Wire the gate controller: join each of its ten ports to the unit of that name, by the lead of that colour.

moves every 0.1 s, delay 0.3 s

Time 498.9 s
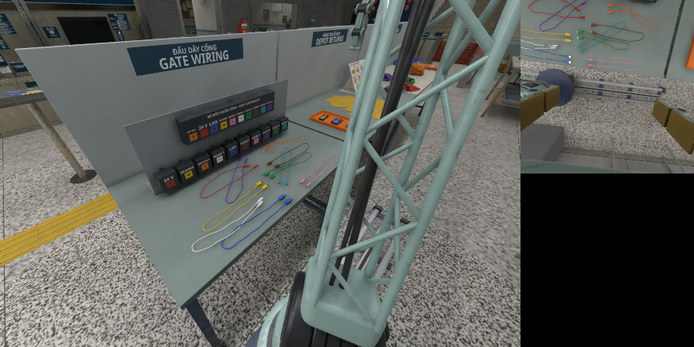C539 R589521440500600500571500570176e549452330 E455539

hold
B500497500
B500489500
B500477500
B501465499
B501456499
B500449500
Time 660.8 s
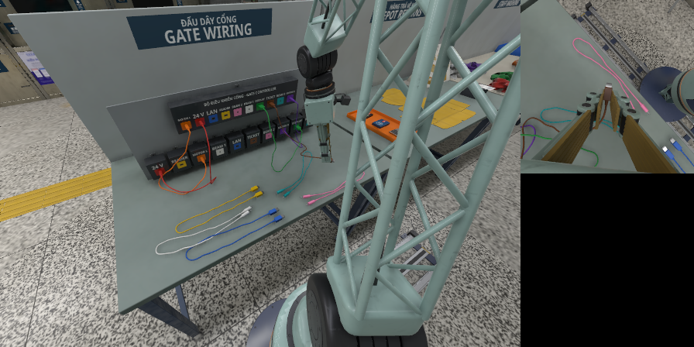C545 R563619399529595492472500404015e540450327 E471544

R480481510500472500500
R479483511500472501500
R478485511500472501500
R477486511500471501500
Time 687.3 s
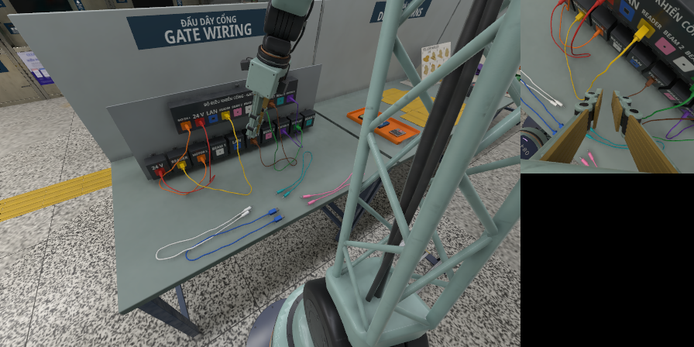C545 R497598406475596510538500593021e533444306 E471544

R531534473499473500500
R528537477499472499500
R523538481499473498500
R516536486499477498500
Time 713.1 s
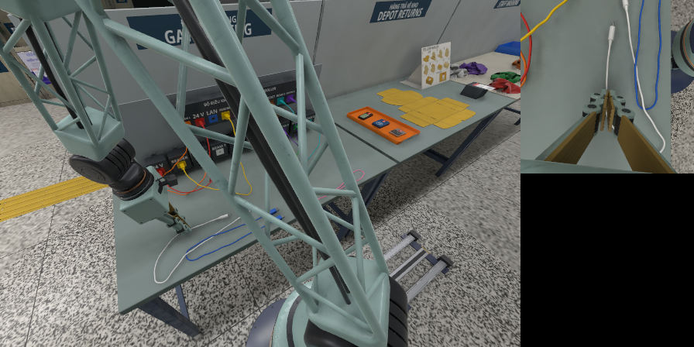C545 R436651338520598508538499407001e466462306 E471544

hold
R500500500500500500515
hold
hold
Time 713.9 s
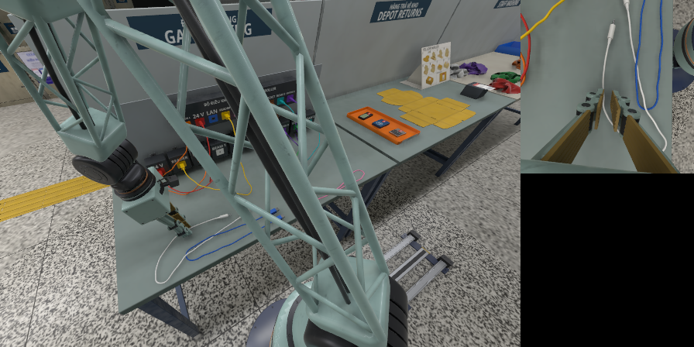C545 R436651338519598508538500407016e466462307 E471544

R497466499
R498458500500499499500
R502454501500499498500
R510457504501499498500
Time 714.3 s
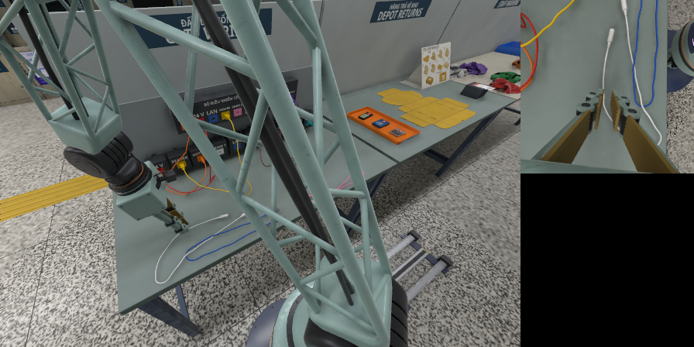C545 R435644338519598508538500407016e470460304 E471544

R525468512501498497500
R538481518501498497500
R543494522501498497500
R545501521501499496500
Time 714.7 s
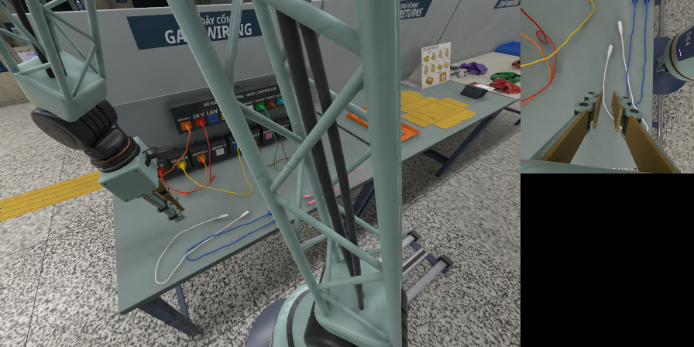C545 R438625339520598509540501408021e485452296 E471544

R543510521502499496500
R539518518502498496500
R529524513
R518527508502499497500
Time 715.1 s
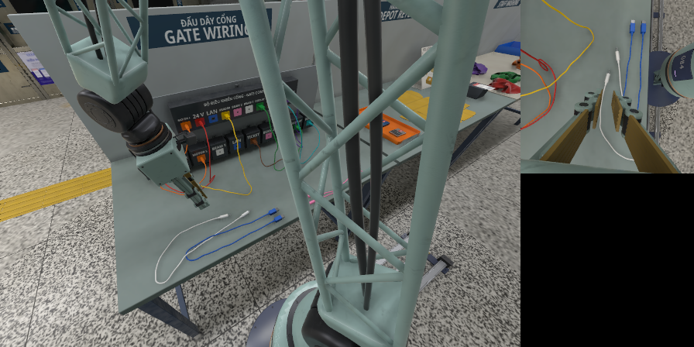C545 R457623348522597510542500409021e497448297 E471544

R509523504502499497500
R503516502
hold
R500502499
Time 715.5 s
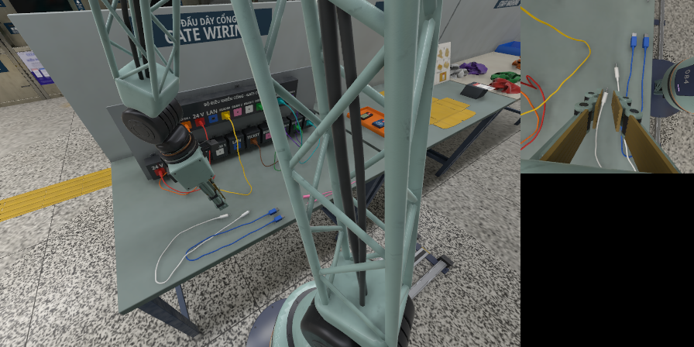C545 R468633353525596511544499410021e495450304 E471544

hold
hold
R498509500500504500500
R494519500500508500500
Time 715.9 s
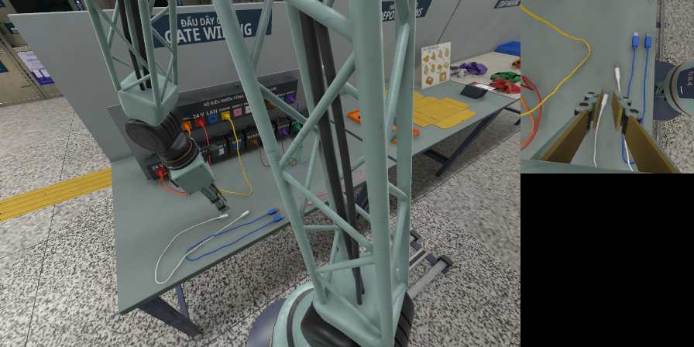C545 R468636353526596512544500410021e491452306 E471544

R491527500500510499500
R492528498500510500500
R494525499500506501500
R497518499500502501500
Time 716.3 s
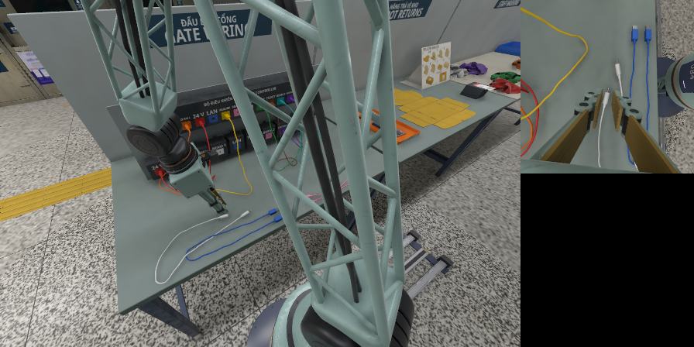C545 R466641353527596510537500407021e487454309 E471544

R499509499
R500503500
R500500500
hold
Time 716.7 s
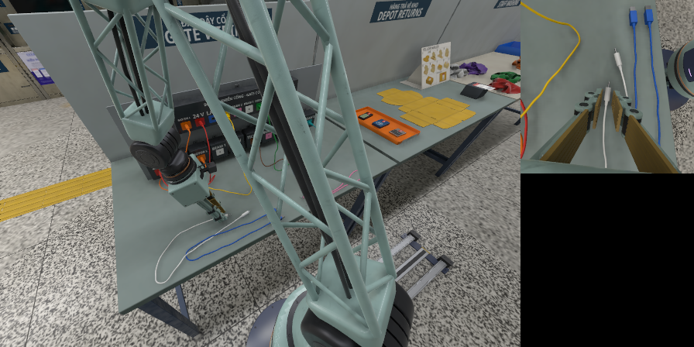C545 R464651352529596508529499404021e476461317 E471544

hold
R500500500500500500479
hold
hold
hold
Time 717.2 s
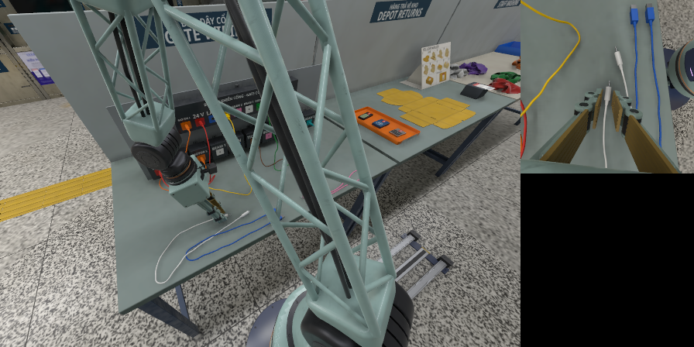C545 R464651352528596508529500404021e476461317 E471544

hold
hold
hold
hold
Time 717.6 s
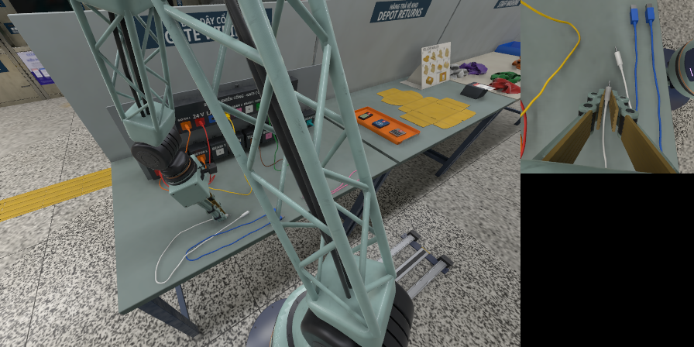C545 R464651352528596508529500404011e476461318 E471544

R500490500
R500477500500499500500
R501462500500492500500
R500455501500485500500
R500454504500479499500
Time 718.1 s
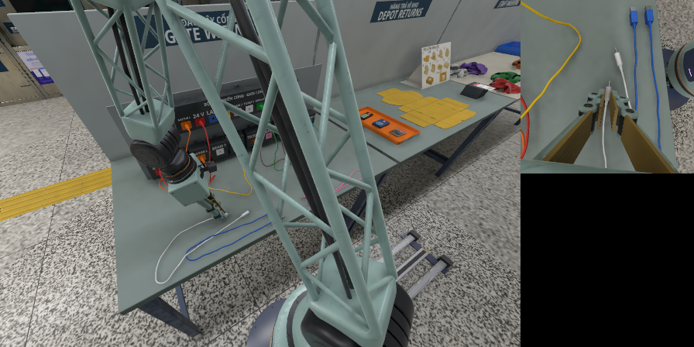C545 R464648352528596508530500404010e477460316 E471544

R500459509500474499500
R497464519500472499500
R493467529501471499500
R489471540501472499500
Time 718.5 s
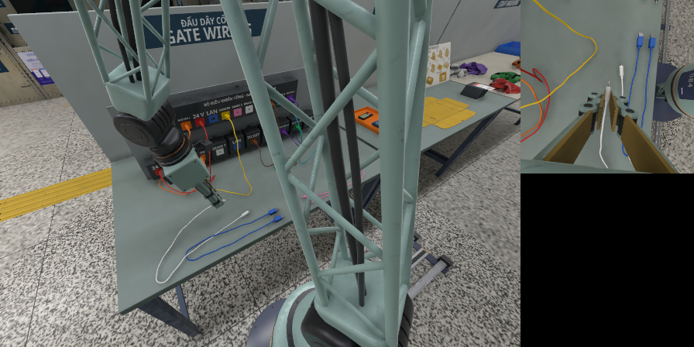C545 R464629354524596515553500415010e493450303 E471544

R487473546501472499500
R492475546502473500500
R498477542502474500500
R503478538503475501500
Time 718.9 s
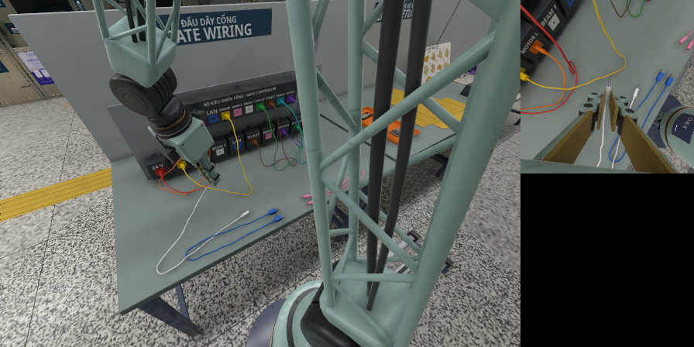C545 R461615367516596523584499445010e505446297 E471544

R505480534503476500500
R507480529502477500500
R508482526502479500500
R509483523502480500500
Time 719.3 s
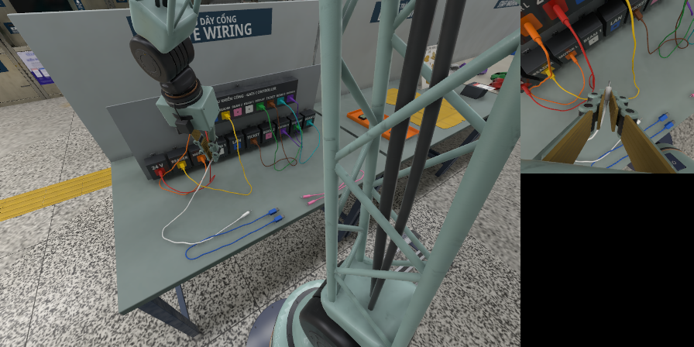C545 R460605385505596527598500481010e512444297 E471544

R511484519502480500500
R513486515501480500500
R514487512501480500500
R509502518501481499500
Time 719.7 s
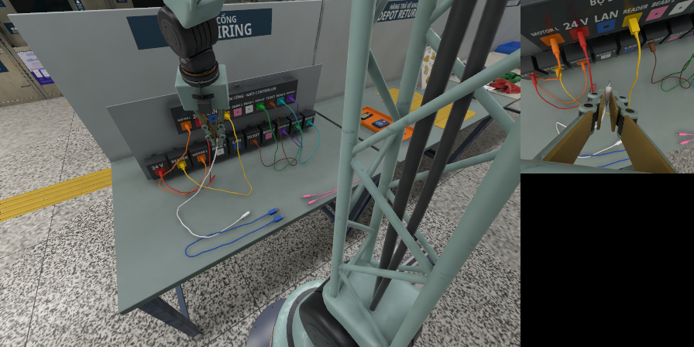C545 R464598395496596528599500514010e519443296 E471544

R501521528501482499500
R494543530500488499500
R493553522500495500500
R491557516502499500500
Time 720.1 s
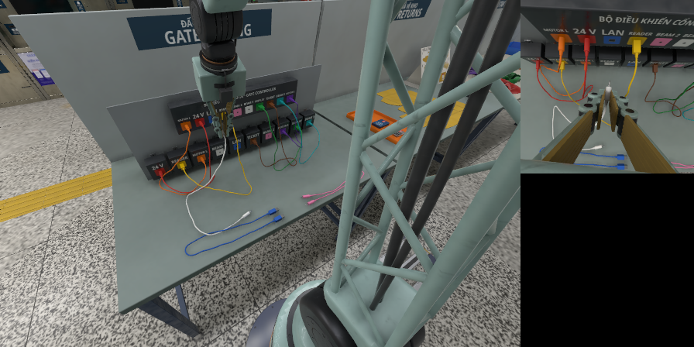C545 R468596403487595527590501543010e524442297 E471544

R491557515
R491550512
R493542511
R494530509
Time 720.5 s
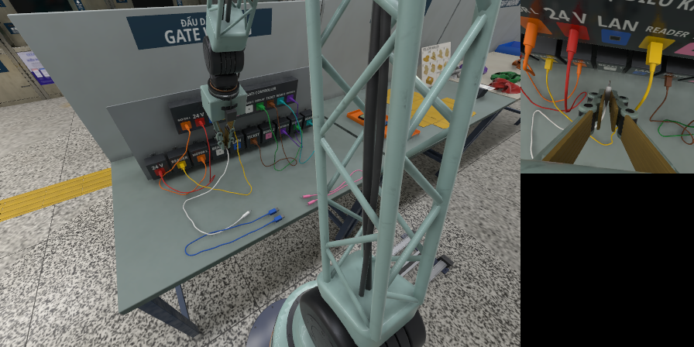C545 R465619413486596524587500550010e514449318 E471544

R494520509
R495509506
hold
hold
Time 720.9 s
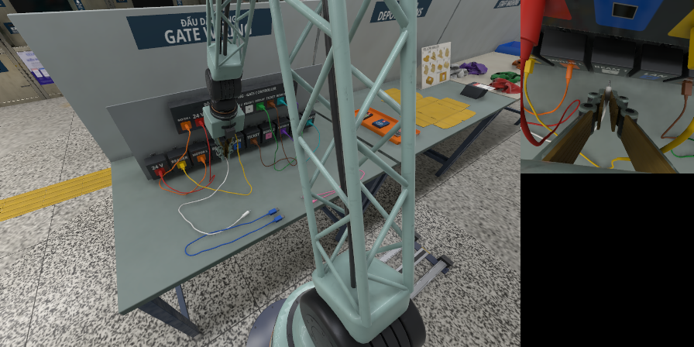C545 R462635418486596525587500550010e506458334 E471544

hold
hold
R499501502500501500500
R497501504500502500500
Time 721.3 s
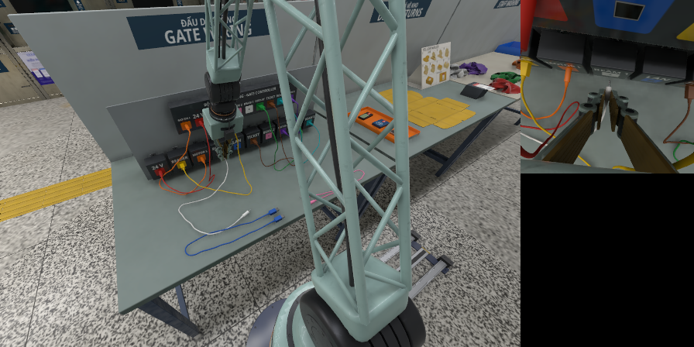C545 R461636419486596525587500550010e504459337 E471544

R497500505
R497499505
R497500506
R496501506
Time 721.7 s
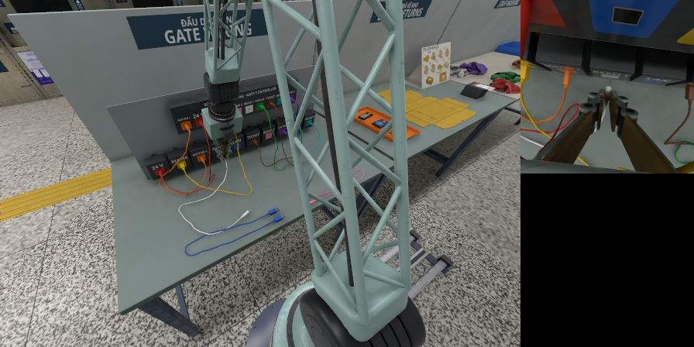C545 R460637420486596525588500548010e504460337 E471544

R497500506501500501500
R497500507
R496500507
R496500507
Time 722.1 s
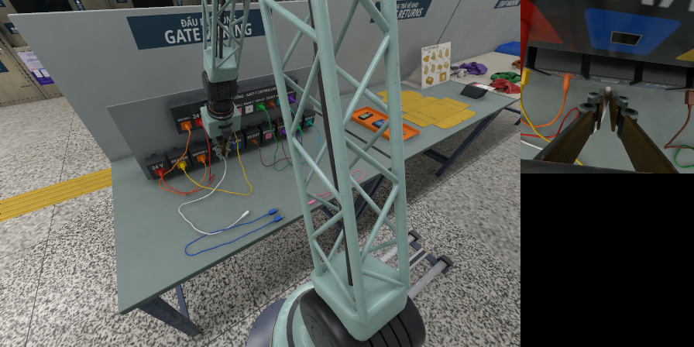C545 R459637422486596525588500548010e503461339 E471544

R495500509502500501500
R494500510503500501500
R495500508
hold
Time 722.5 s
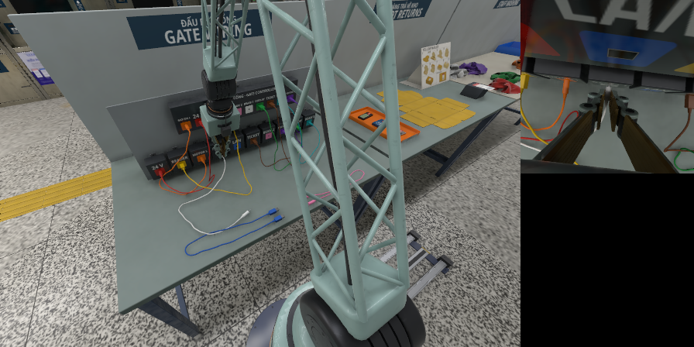C545 R458637424486596525588500548010e502461340 E471544

hold
hold
hold
hold
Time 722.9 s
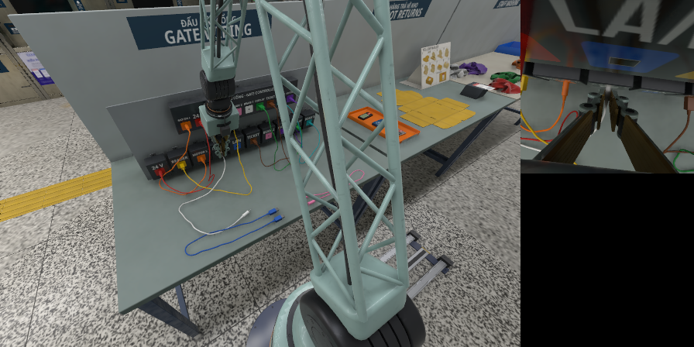C545 R458637425486596525587500548010e502462340 E471544

R498500504
R499500501502500502510
hold
hold
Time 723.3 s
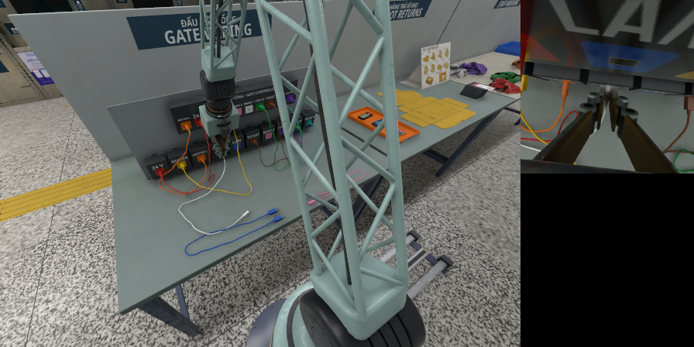C545 R458637425486596525588500548010e502462340 E471544

hold
R501499499
R503491495
R506480490
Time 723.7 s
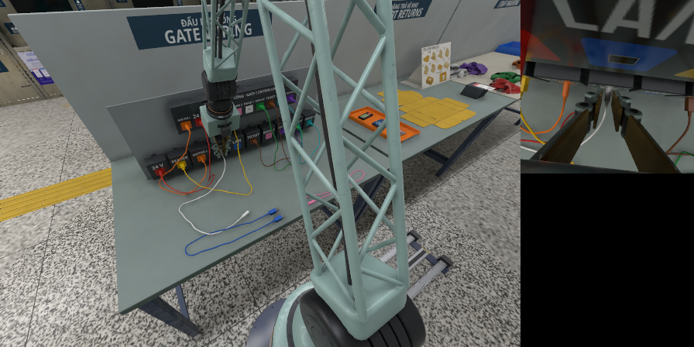C545 R458637425485595527588500548021e502461340 E471544

R509465485
R510455483
R511447481
R512444479
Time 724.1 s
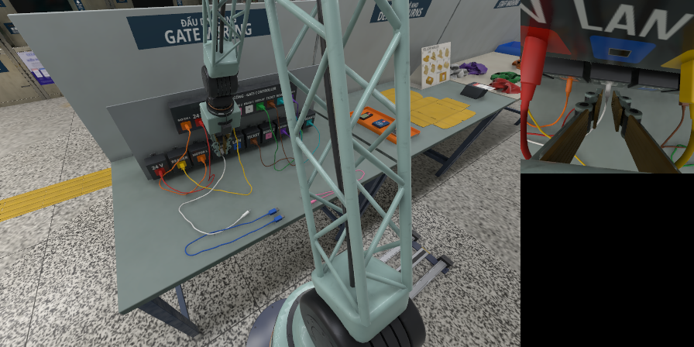C545 R459631422485595527588500548021e505459336 E471544

R514443478499501499500
R519447479499503499503
R533464482498509499500
R548483484498516499500
